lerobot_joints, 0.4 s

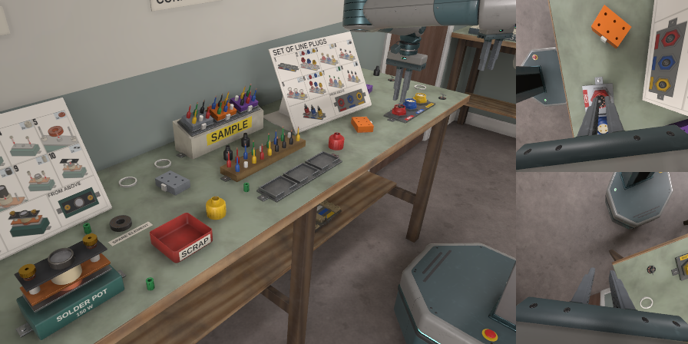R joints 97 94 -117 129 -104 74 -113, 351 -499 119, 0 1 -100, 50 87 0, 34. L joints 81 12 -105 106 77 -77 10, 486 -33 77, 0 0 -100, 100 5 0, 16. Torso joints 777. Base. Camera -172 1404 651, 59 -62 -52, -72 -70 0
{"right_j1.pos": 96.7, "right_j2.pos": 93.7, "right_j3.pos": -117.3, "right_j4.pos": 129.2, "right_j5.pos": -103.6, "right_j6.pos": 74.3, "right_j7.pos": -112.6, "right_grip.pos": 27, "left_j1.pos": 81.4, "left_j2.pos": 11.9, "left_j3.pos": -104.7, "left_j4.pos": 106.2, "left_j5.pos": 76.7, "left_j6.pos": -76.8, "left_j7.pos": 9.9, "left_grip.pos": 12, "t1.pos": 777.3, "forward.pos": 0.0, "left.pos": 0.0, "turn_left.pos": 0.0}

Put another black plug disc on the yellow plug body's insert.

{"right_j1.pos": 92.8, "right_j2.pos": 85.7, "right_j3.pos": -116.9, "right_j4.pos": 130.1, "right_j5.pos": -106.0, "right_j6.pos": 71.4, "right_j7.pos": -56.0, "right_grip.pos": 27, "left_j1.pos": 83.0, "left_j2.pos": 24.6, "left_j3.pos": -102.1, "left_j4.pos": 109.7, "left_j5.pos": 78.4, "left_j6.pos": -78.3, "left_j7.pos": 30.3, "left_grip.pos": 12, "t1.pos": 777.5, "forward.pos": 0.0, "left.pos": 0.2, "turn_left.pos": 0.0}
